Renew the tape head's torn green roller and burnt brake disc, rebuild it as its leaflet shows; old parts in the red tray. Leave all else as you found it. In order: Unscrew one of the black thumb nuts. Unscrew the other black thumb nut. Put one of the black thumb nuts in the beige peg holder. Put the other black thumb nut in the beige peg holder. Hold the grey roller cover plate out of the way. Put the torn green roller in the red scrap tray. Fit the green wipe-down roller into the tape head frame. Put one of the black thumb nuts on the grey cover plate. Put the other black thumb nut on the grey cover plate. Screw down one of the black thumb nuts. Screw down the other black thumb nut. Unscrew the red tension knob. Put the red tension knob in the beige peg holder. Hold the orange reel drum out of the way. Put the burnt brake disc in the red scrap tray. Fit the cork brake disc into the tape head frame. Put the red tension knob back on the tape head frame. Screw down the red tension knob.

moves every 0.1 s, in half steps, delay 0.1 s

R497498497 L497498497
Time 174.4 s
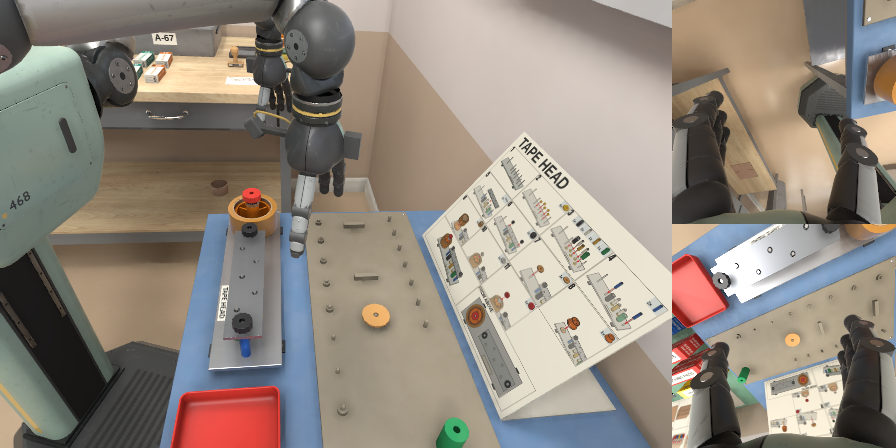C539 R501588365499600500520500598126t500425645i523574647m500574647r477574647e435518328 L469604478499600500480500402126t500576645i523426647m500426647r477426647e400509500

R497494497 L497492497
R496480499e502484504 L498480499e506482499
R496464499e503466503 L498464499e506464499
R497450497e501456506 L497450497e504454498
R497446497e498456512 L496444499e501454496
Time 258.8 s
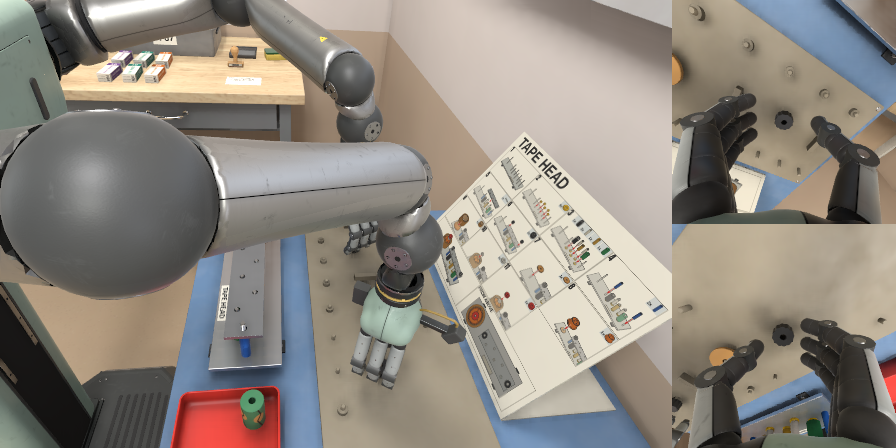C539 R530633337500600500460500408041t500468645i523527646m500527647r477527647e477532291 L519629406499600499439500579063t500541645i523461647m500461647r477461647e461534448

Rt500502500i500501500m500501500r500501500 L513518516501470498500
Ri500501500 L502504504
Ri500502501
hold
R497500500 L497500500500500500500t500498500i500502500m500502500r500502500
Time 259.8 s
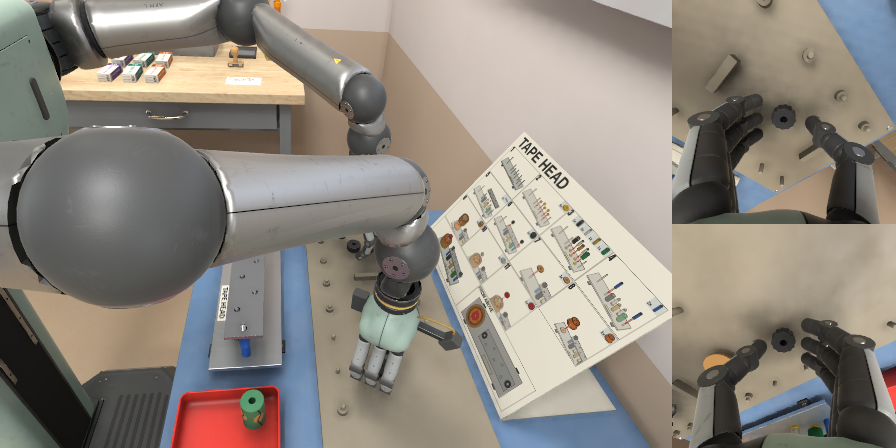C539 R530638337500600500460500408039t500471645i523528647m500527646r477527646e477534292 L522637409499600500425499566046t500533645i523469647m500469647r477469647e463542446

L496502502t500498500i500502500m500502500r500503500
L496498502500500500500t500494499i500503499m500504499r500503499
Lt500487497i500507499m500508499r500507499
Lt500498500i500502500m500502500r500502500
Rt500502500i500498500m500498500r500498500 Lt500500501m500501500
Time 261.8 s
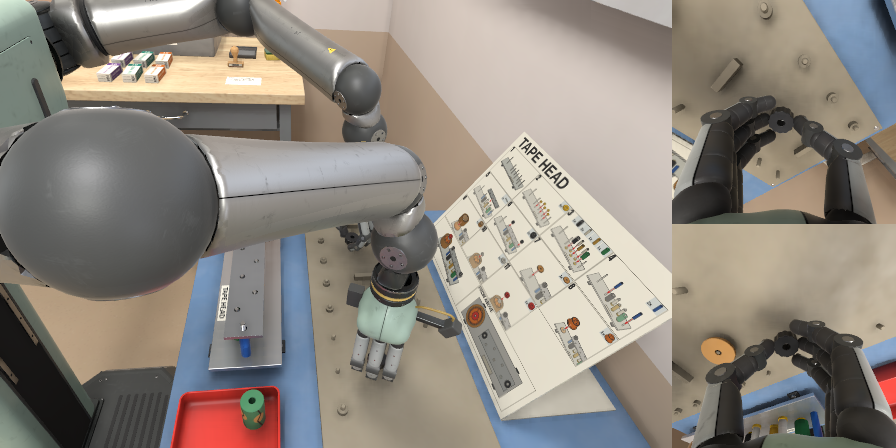C539 R527632337500600500477500403025t500481644i523515645m500523647r477515645e476531291 L519631408500600500422500563024t500519644i523482645m500477647r477484645e462538448

R410446506500412500500 L411444476500480500500e476448529
R402454506499410502500 L407452475500480500500e477458528
R402458506499412502500t500506498m500491498 L408458474499480502500e475456521
R401462507499412502500t500505499r500501500 L406460473500480503500e477460515
R401464507499412502500 L403462473500480503500e482472516
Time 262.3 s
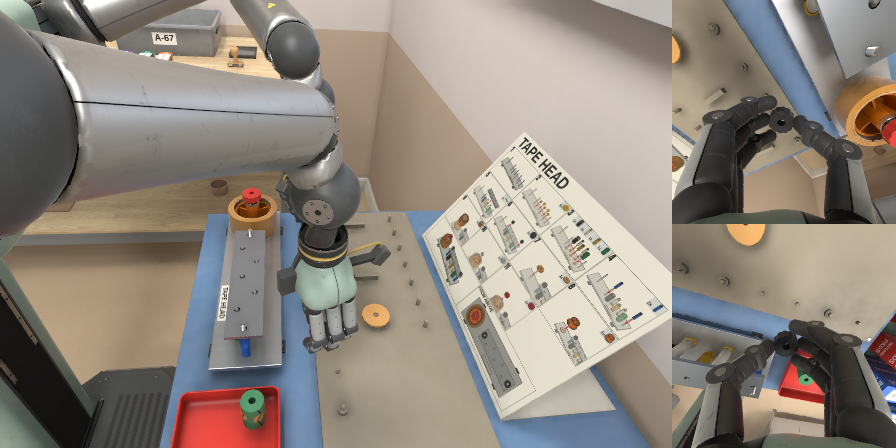C539 R505619338500600500548500413025t500481644i523514645m500523647r477514645e467516281 L498619402501600500413501549024t500519644i523483645m500477647r477485645e455523457

R400468506500412503500t500504499i500501500 L403466473499480502500e485482516
R402476506500416503500m500492498 L407476475499480502500e488488511
R422494507499430502500t500503499 L426492481499484502500
R449508505500450500500m500493498r500501500 L450506485500488503500
R475510503502474501500m500492498r500501501 L477510494500494503500
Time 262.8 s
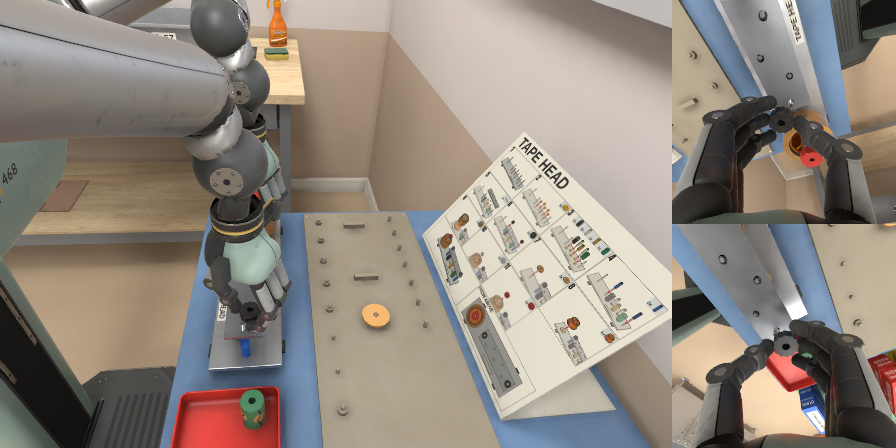C539 R479613340500600500597500476025t500480645i523515645m500523647r477515645e459507276 L472613395501600500405501532024t500519644i523483645m500477647r477485645e450518461

Rt500504499m500491498 L493504497
R498500499499500502500
R497498500t500505499
Rm500493498
Rt500504499
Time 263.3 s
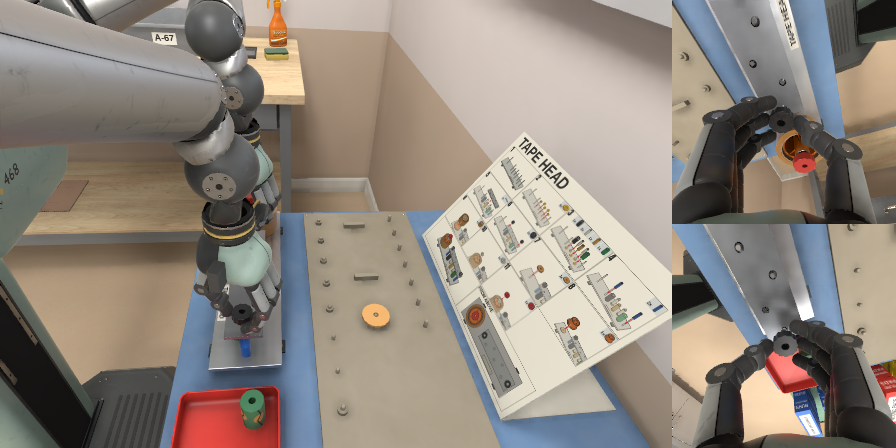C539 R477614340499600500599501483025t500479645i523515645m500522647r477516646e459507276 L471614394500600500405500530024t500519644i523483645m500477647r477485645e451519460

Rt500503499i500501501m500494498
R497504500t500502499r500501500 L499504502
R497512500m500495498 L498514506
R496514502i500501500m500495499 L498516506
R497512500m500494498 L497514503
R497506500501500498500t500505498i500499499m500493498r500499499 L497508500
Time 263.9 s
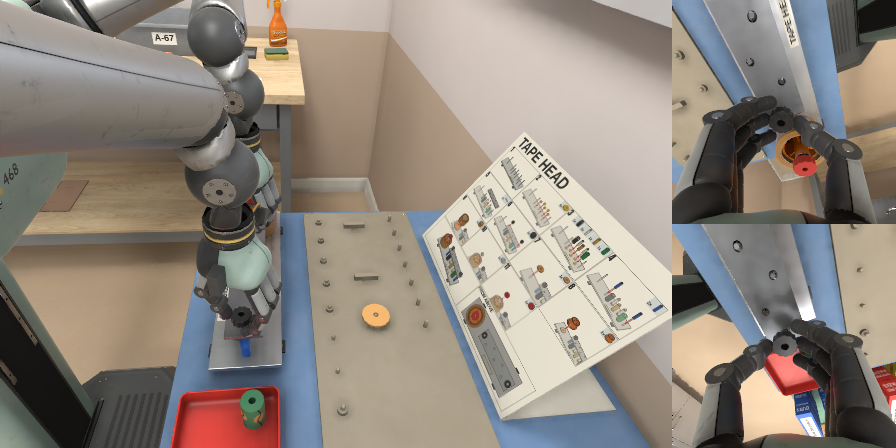C539 R477617340499600500599501483026t500479645i523516646m500522647r477517646e460508276 L471616394499600500405499530024t500519644i523483645m500477647r477485645e452520461

Rt500506498m500492498
Rt500508498i500498500m500492498r500498500
Rt500509498i500498500m500491498r500498500
Rt500509497m500490497
R497502500t500507498m500491498 L499502502i500501500m500512497r500501500
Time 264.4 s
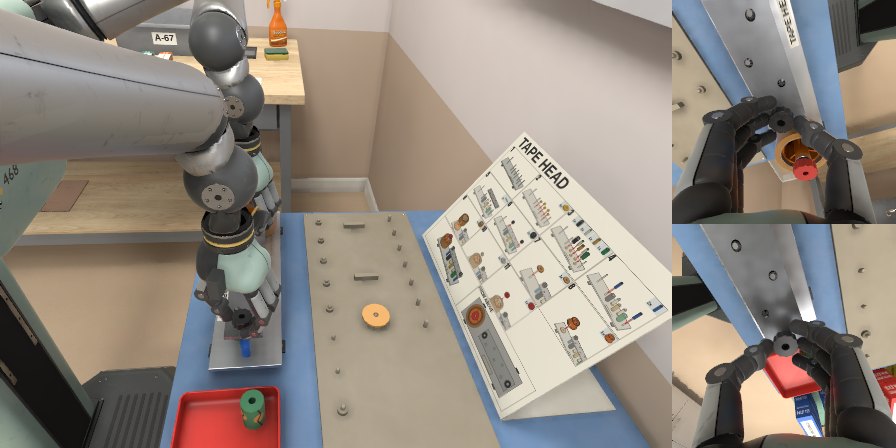C539 R477618340500600500599500483025t500480645i523515646m500522647r477515646e461509276 L471617394500600500405500530024t500519644i523483645m500477647r477485645e452521461

R498510499t500504499m500492498 L499508502t500493498
R498510499500526500500t500503499i500501500r500501500 L497510500498526499500
R499504502500574500500t500502499i500502500m500493498r500502500 L497506500500574497500i500501500m500513496e499492494
R497502500500608500500m500494499r500502501 L497500500501606498500
R498502499500620500500t500502500i500502501m500495499r500502501e507514498 L498500499501618498500
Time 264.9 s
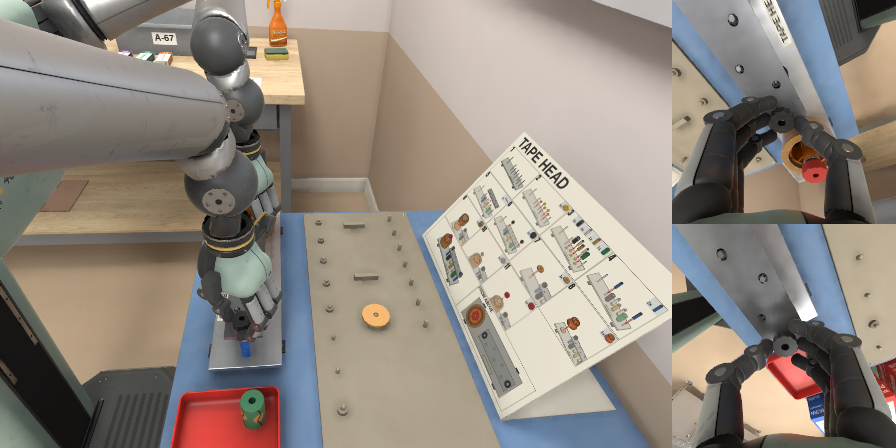C539 R477619340500600500592500460025t500479645i523515646m500522647r477515646e462511276 L471619395500600500415500553024t500519644i523484645m500478647r477486645e452521461

R498502499500620500500t500505499i500500501m500493498r500500501 L497500500501620498500t500493498m500511497e494482492
R497502500500618500500t500507498i500499500m500492498r500498499 L496498499501620498500m500510497
R497502500500620500500m500493498r500498499e508514496 L496500499500620500500i500499500e495482491
R498502499500620500500t500506498m500494498r500500499 L496500499500618500500t500494498m500509497r500499500
R497502497500622500500t500504499m500494499r500501500 L493500499501620498500
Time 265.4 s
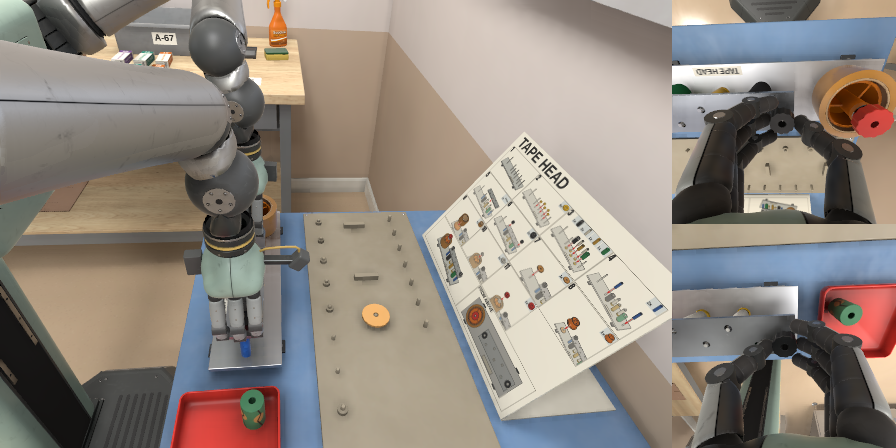C539 R477619340500600500506500400025t500479645i523516646m500521647r477515646e463514275 L471619395500600500509500600024t500520645i523484645m500478647r477486645e450516458

R497502497500622500500i500501500e507514495 L493500499501620498500m500510497e494480488
R497502497500620500500t500506498i500500499m500493498 L494500501501620498500
R496500499500620500500t500507498i500499500r500499500e507512498 L493500502501620498500t500491498i500501500r500501500
R497502497500620500500t500508498 L493500502500620500500t500490497m500510497
R497502497500620500500t500510497m500493498r500498500e504512498 L493500502500620500500e493480487
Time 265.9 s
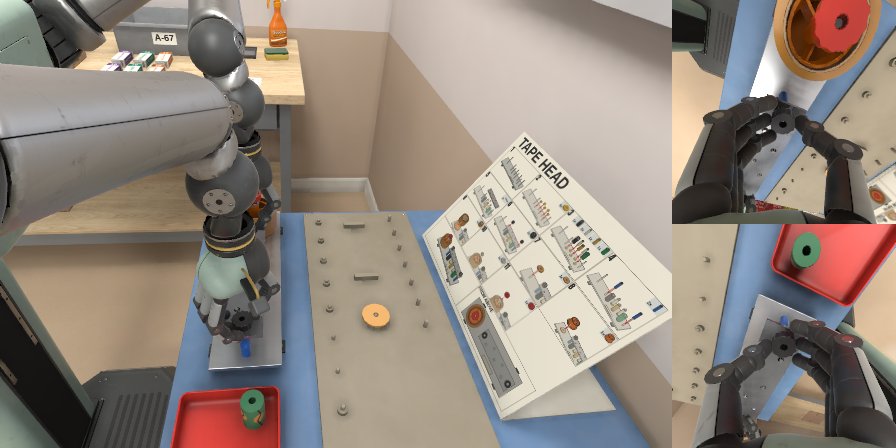C539 R477619340500600500413500450025t500478645i523515645m500520647r477516646e464517273 L471619394501600500593499536024t500521645i523484645m500479646r477485645e449511456

R496502499500620500500 L493500502501618498500
R494500498500620500500t500508498 L493500502501618498500t500491497m500509498
R494500498502622501500t500507498m500493499r500501500e505514497 L495500503501620498500i500499500r500499500e491482485
R494502498502620501500t500506498i500501500m500494499 L495500503501618498500t500492498m500508498
R493502499500620503500t500505499e506512499 L495500503501618498500t500493498
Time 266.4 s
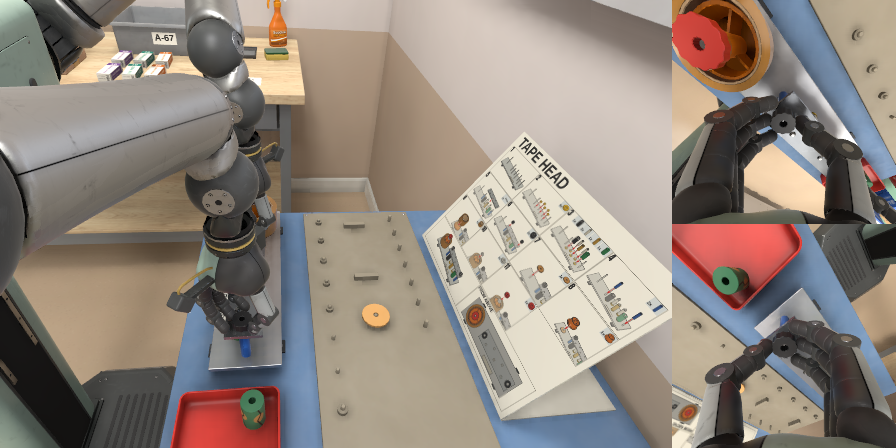C539 R478619340500600500417500556025t500479645i523514646m500521647r477514646e465520272 L471619394500600500573500432024t500521645i523484645m500479646r477486645e446505452

R494502501499620502500t500504499r500501500 L495502503501620498500
R494502501500620500500i500501500e502498504 L496500505500620500500e491480482
R494502501500618500500e496486505 L496500505500618500500
R494500501502618501500t500505499 L495502503500618497500
R496502502502620501500e504510501 L496502502500618497500e499496494
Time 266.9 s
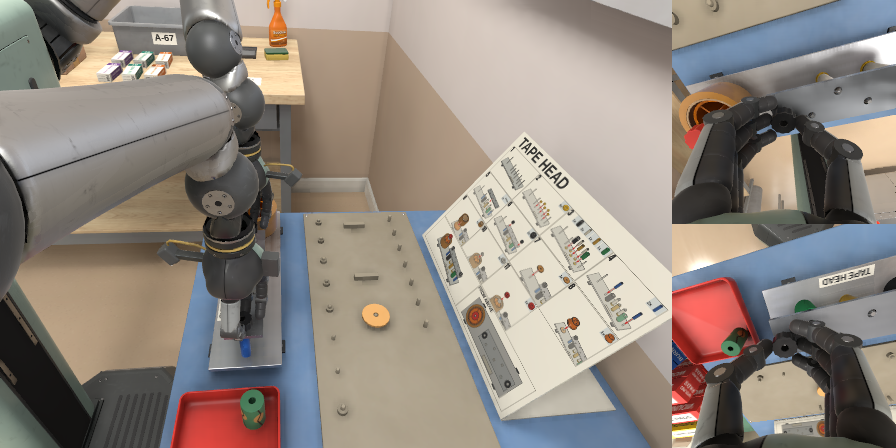C539 R478619340500600500502500600025t500479645i523515646m500521647r477516646e465520272 L471619394500600500482500402024t500521645i523484645m500479647r477485645e444500447

R496502502500620500500m500492498 L497500503500618500500
R496500502500620500500m500493498 L497500503500620500500
R496502502500592500500e504510501 L496502502501592498500
R497502500500548500500 L497500500501546498500
Rt500504499
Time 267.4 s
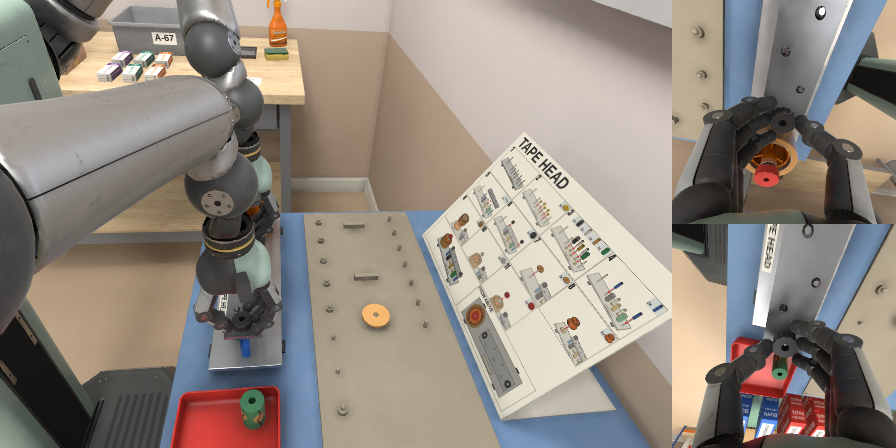C539 R477619340500600500592500540025t500479645i523516646m500522647r477516646e466523271 L471619394500600500403500475024t500520645i523484645m500478647r477485645e442497444

Rt500503499
hold
R499500502500498500500t500502499m500497499 Lt500497499m500505499
Rt500501500m500500501 L499500502499498502500t500499500m500500501
R499500502500470500500t500499500i500501500m500501500r500501500 L499500502499470502500t500501500i500499500m500499500r500499500
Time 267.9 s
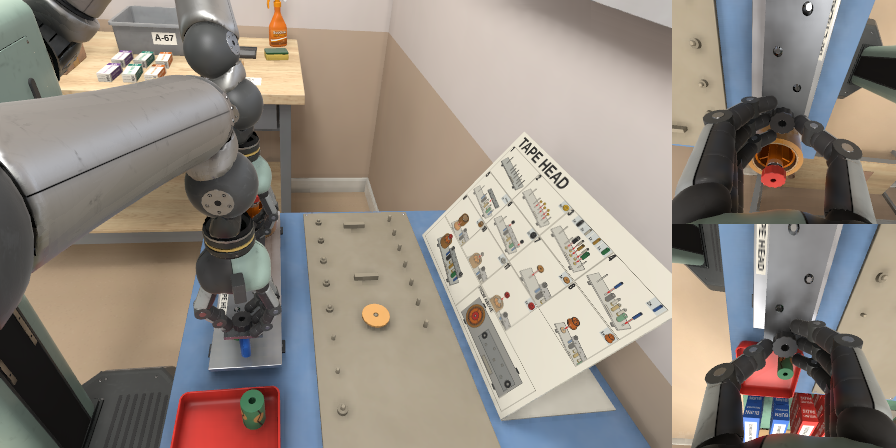C539 R477619340500600500594500535026t500479645i523516646m500522647r477516646e466523271 L471619394500600500402500480025t500520645i523484645m500477647r477485645e442497444

R499500502500424500500m500501500 L500500500500424500500t500501500
R499500502500392500500t500499500i500502500m500501500r500502500e498490506 L500500500500394500500t500501500i500498500m500499499r500498500
R499500502500382500500t500499500i500502500m500501500r500502500 L500500500500384500500t500501500i500498500r500498500
R499498502500380500500t500495500i500506500m500504500r500506500 L499498502500382500500t500504500i500495500m500496500r500495500
R499498502498380499500t500494499i500507500m500503499r500506500e499488507 L499498502500380500500t500505499i500496500m500497500
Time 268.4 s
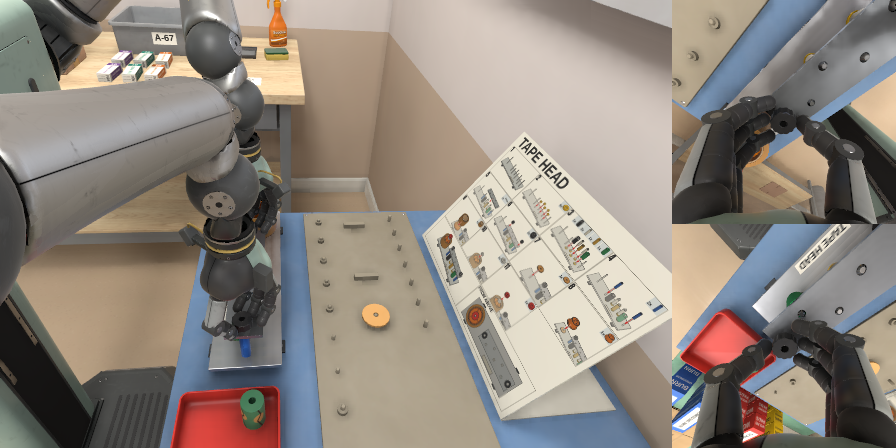C539 R477620340500600500539500592029t500477645i523518646m500524647r477518646e465521272 L471619394500600500446500416029t500523645i523482645m500476647r477483645e444501448

R499498502498382499500m500501500r500506501 L499498502499384502500m500499500
R497498500500378500500t500498500m500499500e497486507 L499500502499382502500m500501500r500497500e510520513
R497498500500380500500t500501500i500502501 L499500502500382500500t500501500i500498501r500497501
R497498500498382499500t500501500 L497498500502382501500i500498501r500497501
R497500500498380499500t500501500e498488509 L496498502500382503500i500498501r500497501
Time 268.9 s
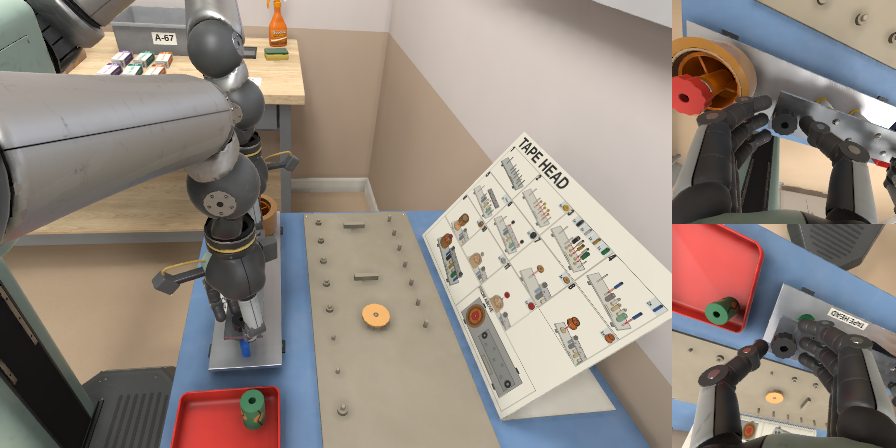C539 R477620340500600500434500575035t500473645i523525646m500525647r477524647e464518273 L471619395500600500551500414035t500527644i523478646m500474647r477478646e447506453

R499500502500380500500 L497498500499384502500e507520511
R499498502500378500500 L497498500500382500500i500499500
R497498500498382499500 L497500500500384500500i500499500
R497498500498380499500e498486509 L499500502499380502500e510520510
R499498502500382500500 L499500502500382503500
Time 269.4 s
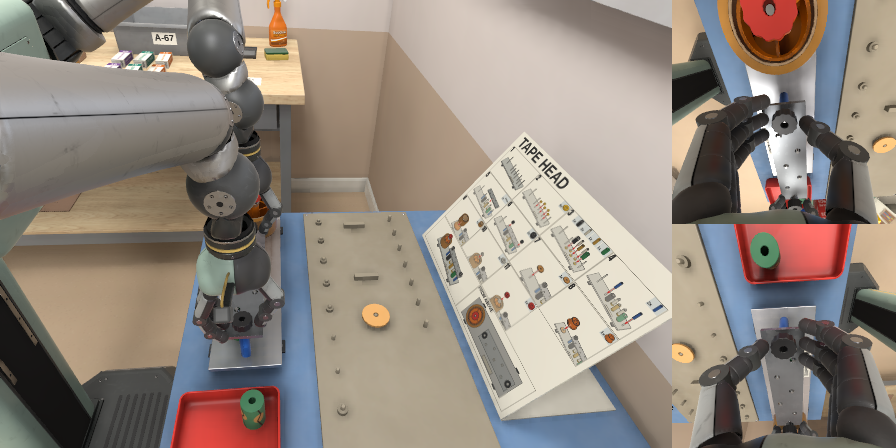C539 R477620340500600500401500485034t500473645i523525647m500525647r477524647e463515274 L471619394500600500600500495035t500527645i523476646m500475647r477476647e449512456

R499498502500380500500e497486507 L497498500500382503500
R497500500500380500500 L497498500499382502500
R497498500500380500500 L499498502500382500500e506518508
R497498500498382499500 L497500500500384500500
R497498500498382499500 L497498500500384503500
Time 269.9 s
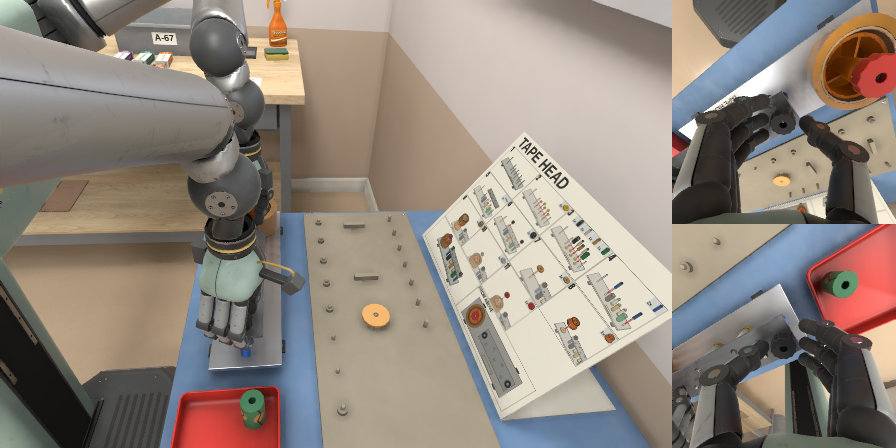C539 R478620340499600500482500402034t500473645i523525647m500525647r477524647e462512276 L471619395500600500539500592035t500527645i523476646m500475647r477476647e451517459

R497498500500382500500e501506498 L497498500499384502500e505518507
R497498500500382500500 L499500502499384502500
R497500500500380500500 L497500500499382502500e505516504
R499498502500380500500 L497498500500382503500e501496496
R497498500500380500500 L497498500502382501500e499492494
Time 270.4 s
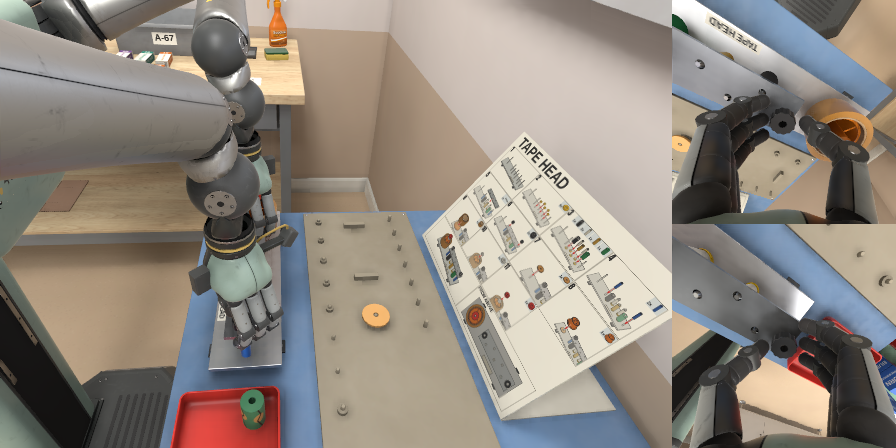C539 R477620340500600500580500440034t500473645i523525647m500525647r477524647e462511276 L471619394500600500436500577035t500527645i523476646m500475647r477476647e452522461

R497498500500408500500 L497498500500410500500
R498498499500456500500 L497498500500456500500
hold
hold
hold
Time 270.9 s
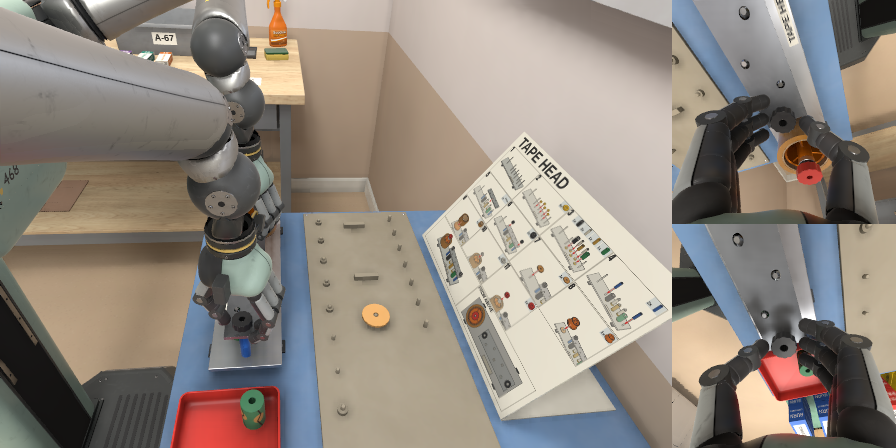C539 R478620340499600500599501489034t500473645i523525647m500525647r477524647e461509277 L471619395500600500406500534035t500527645i523476646m500475647r477476647e452522460

Rt500503500i500496500m500495500r500496500 L497498500500502500500t500497500i500503500m500504500r500503500
R497496500498504499500t500505500i500494500m500494500r500495500 L497496500500504500500t500496500i500504500m500505500r500505500
R497496500500506500500m500494500r500495500 L499496502498506499500t500496500i500504500m500505500
R499498502500514500500t500504500i500496500 L499498502498514499500t500496500i500504500m500505500r500504500
R499500502500554500500t500504499i500498499m500496498r500498499 L497498500500552500500t500498500i500500501m500501500r500499500e498488493
R497498500500596500500t500513496i500494498m500491497r500494498 L497498500501594498500t500493498i500503499m500505498r500503499
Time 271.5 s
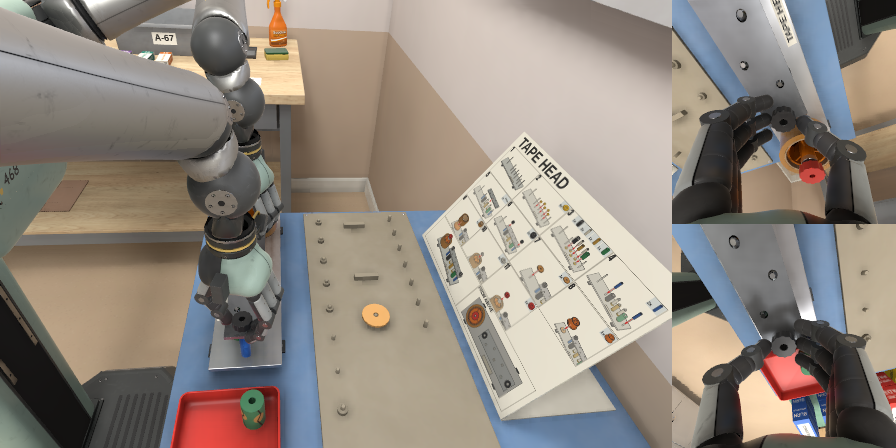C539 R478619340499600500599501484027t500477645i523520647m500521647r477519647e461509277 L471619395500600500408500540027t500523645i523480646m500478647r477480647e452522461

R497498500501614498500t500521491i500490496m500487495r500490496 L496500499501614498500t500483493i500508497m500511496r500509497
R497498500501618498500t500519492m500488496e505512497 L496500499501618498500t500476489i500513495m500516494r500513495e495482491
R500498500500618500500t500518493i500494498m500486496r500494498 L496498499498616499500t500480491i500510497
R500498500500620500500t500515494i500498500m500486496r500498500 L497498497498618499500t500482492m500519494r500506498e493480489
R500498497500622500500t500513496i500500501m500486496r500500501 L495498496501620498500t500485494r500502500
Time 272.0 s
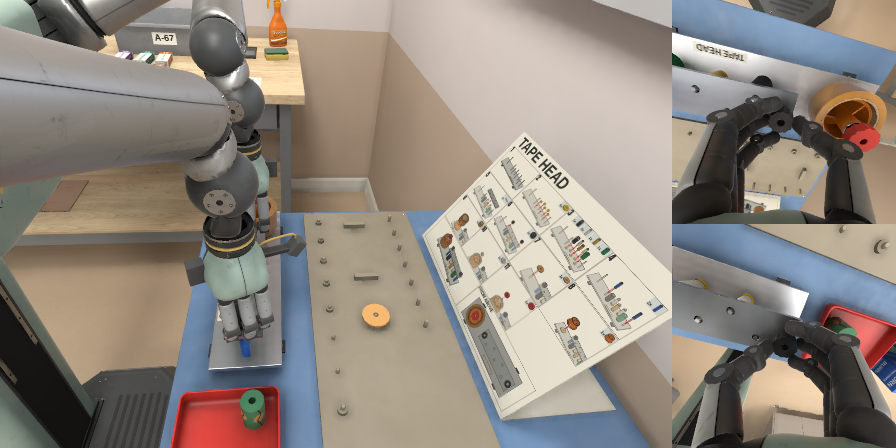C539 R477619340500600500540500408024t500480644i523510643m500522647r477510643e462512275 L471619395500600500482500598023t500518643i523490643m500476647r477491642e451517459

R498498496500620500500t500510497i500502502m500488497r500502502e505510497 L494498495501618498500t500488496i500499501m500516496r500499502
R498498496500618500500t500508497i500503501m500490497r500503501 L493498497501616498500t500490497i500498502m500514497r500498502
R497498497500618500500t500507498i500503501m500491498r500504501 L491498498501618498500t500491497i500497502m500513497r500497502e494482485
R497498497500620500500t500505499i500504501m500492498r500504501 L493500499501620498500t500493497i500496501m500511497r500497501e493480484
R497498497500620500500t500503499m500493498 L492500501501618498500t500495498i500496501m500510498r500496501
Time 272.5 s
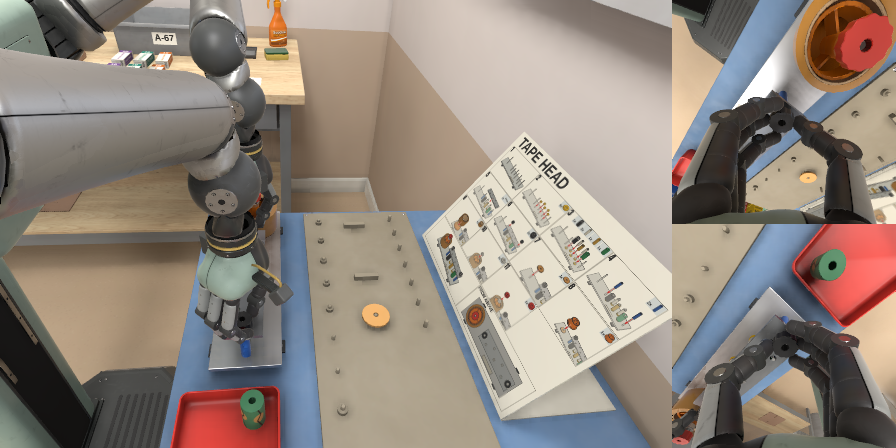C539 R478619340500600500435500424024t500480644i523512645m500522647r477512645e464516274 L472619394501600500580500560024t500519644i523490644m500477647r477491644e449511456

R497498497500618500500i500503501r500502501e504510498 L493500502501616498500t500497499i500495501m500508498r500495501
R497500497500620500500 L493500502501618498500m500508498r500496501
R496500499500618500500 L495500503501618498500t500494499i500499501m500508498r500498501e493480484
R497500500500618500500t500506498m500493498 L495500503501616498500t500490497i500501500m500509497r500501500
R496498499500620500500t500507498i500499500e504510498 L496500502501618498500t500489496i500502499
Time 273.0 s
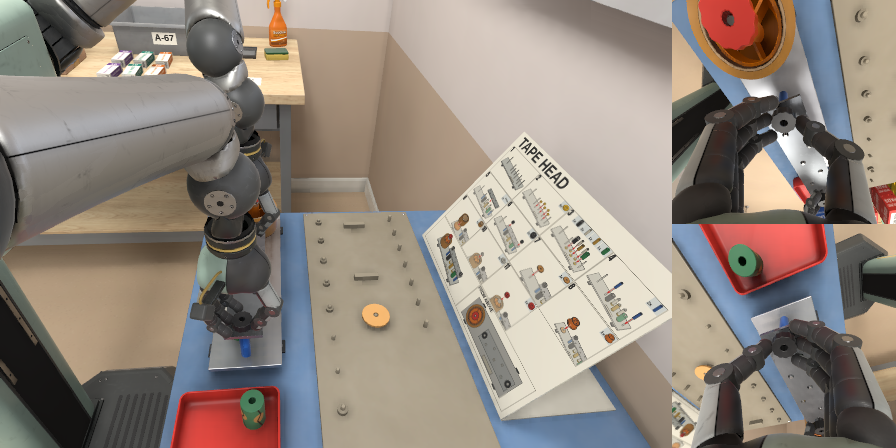C539 R478619340500600500403500525025t500478645i523515646m500521647r477515646e465519272 L471619394500600500590500456025t500522645i523485646m500479647r477486645e447506453

R496498499500618500500m500492498 L497502503501616498500i500502499m500509497r500502499
R497498500500620500500t500508498r500499500e503510500 L496500505501618498500t500491497m500509498r500501500e491480480
R497498500500620500500t500507498m500491498 L496500505501618498500
R496498502500620500500t500506498m500492498e504508498 L496500505501618498500
R496500502502620501500t500505499e498490506 L497500503500618500500
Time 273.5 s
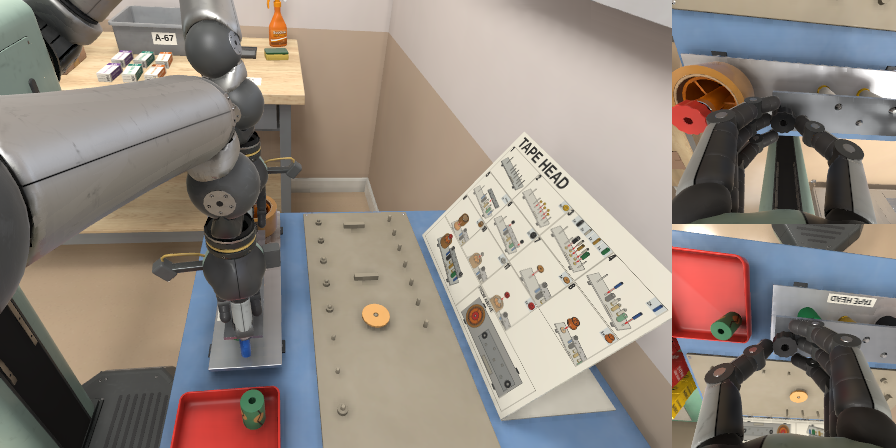C539 R478619340500600500479500598025t500479645i523515646m500522648r477514646e466522272 L471619394500600500503500400024t500521644i523487645m500479647r477487645e444500448

R496500502500618500500t500503499i500501500m500493498r500501500e498486506 L497500503500616500500e501500498
R496498502500618500500 L497500503498618499500t500493498i500499500
R497498503500620500500t500502499r500502500e504510498 L499502504498618499500
R499498502500612500500i500501500 L499500502500608497500t500494498m500509497r500499500
R499500502500570500500t500504499m500492498 L499500502501568498500
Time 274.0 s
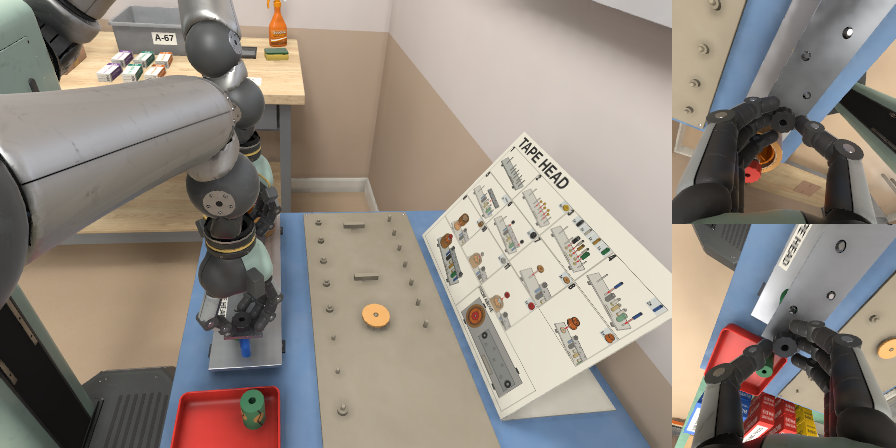C539 R477620340500600500579500561025t500479645i523515646m500522647r477515646e465521272 L471619394500600500412500453024t500521644i523486645m500478647r477487645e442498445

Rt500507498i500499500m500491498r500499500 L499500502500526500500t500494499i500499501
Rt500508497i500498499r500498499 Lt500495499m500508498r500499500
R497498500t500509497r500497499 Lt500494498m500509497
Rt500506498m500493498r500499500 Lt500496499m500506498
Rt500502499i500501500m500497499r500501500 L497500500500498500500t500499500m500502500
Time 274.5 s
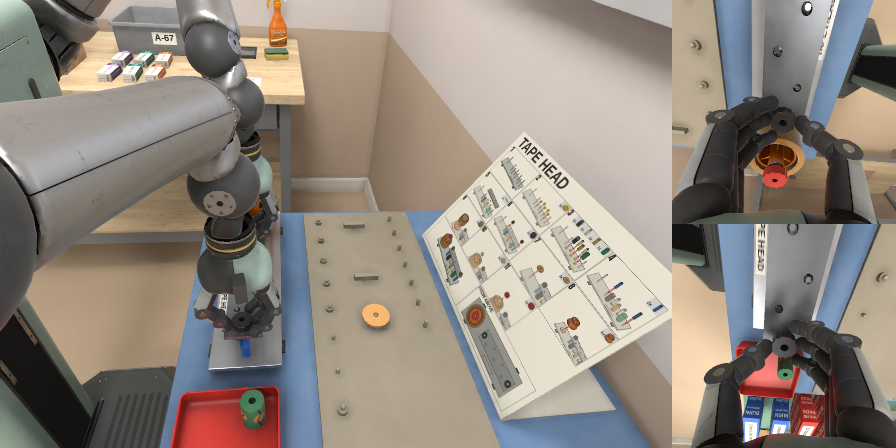C539 R477620340500600500594500534025t500479645i523514645m500521648r477514645e466523272 L471619394500600500402500482025t500521645i523485646m500478647r477486645e442497444

R499498502500490500500t500499501i500502501m500500499r500502501 L497500500500488500500t500501500m500499500
R499498502500448500500r500502501e499492504 L499500502500448500500i500499500
R499498502500404500500t500498500i500502501m500501500r500502500 L499500502500406500500t500501500m500499500r500499500
R497498500500384500500i500502500r500503500e498488506 L499500502500386500500t500501500i500498500r500498500e512520517
R497500500500380500500t500497499i500504500m500503500r500504500 L500500500500382500500t500503500i500496500m500497500r500496500
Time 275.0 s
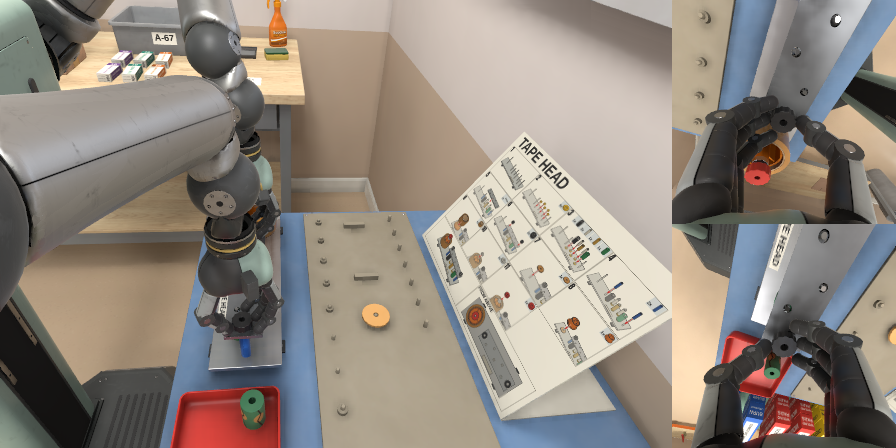C539 R478619340500600500575500566028t500477645i523516646m500523647r477516646e465521272 L471619395500600500415500447028t500523645i523484646m500477647r477486645e443498446

R497498500500380500500t500496500i500505500m500504500r500505500 L498498499500380500500t500505500i500496500r500495500
R499498502498382499500t500497500e499488507 L499498502499382502500e510520516
R499498502498382499500i500505500m500501500r500504500 L499498502499384502500t500502500i500496500r500495501
R497498500500380500500r500504500e497486507 L497498500499382502500i500496501m500500499r500495501
R497498500500380500500i500503500m500499499r500503501 L497498500500382500500t500499500i500496501r500495501
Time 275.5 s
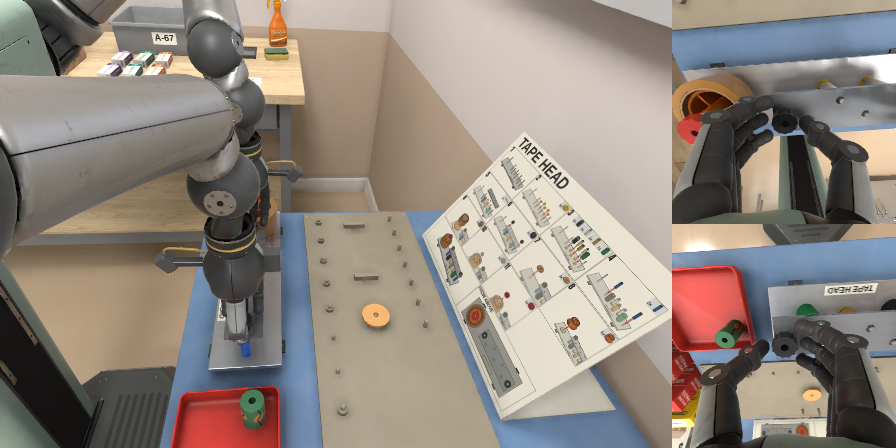C539 R478620340500600500474500596035t500474645i523521646m500526647r477521646e465518273 L471619394500600500509500400035t500527645i523480646m500474647r477480645e446504451

R497498500500380500500 L497498500502382501500m500501500e510520510
R499500502500382500500r500501501e498488509 L496500502500382503500i500498500m500501500
R499498502498382499500 L497500500499384502500
R497498500498380499500 L499498502500384500500
R499498502500382500500i500501501e496490505 L499498502502384501500e508518506
